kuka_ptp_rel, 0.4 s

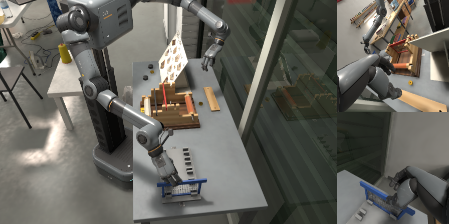R joints 25 18 -1 59 1 -40 61, 713 -392 179, 34 26 -90, 70 -71 6, 26, tips 16 25 123, 25 69 125, 6 68 124, -13 40 66. L joints 33 70 -44 86 119 -71 -94, 516 327 247, 7 -9 -99, 16 98 -8, 52, tips 17 -12 124, 27 -81 125, 6 -81 125, -13 -40 66. Torso joints 880. Base. Camera 973 -886 1105, -37 61 -70, 85 52 0

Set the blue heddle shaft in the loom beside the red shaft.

R: PTP_REL {A1 0.79, A2 -0.41, A3 -0.18, A4 -2.28, A5 -0.69, A6 1.49, A7 0.57}
R: GRIP(15.1)
R: SET_thumb({thumb_x 2.0, thumb_y 11.9, thumb_z -2.0})
R: SET_index({index_x -0.2, index_y -5.9, index_z -0.7})
R: SET_middle({middle_x 0.0, middle_y -4.9, middle_z -1.0})
R: SET_ring({ring_x 0.0, ring_y 0.0, ring_z -1.1})
L: GRIP(51.9)
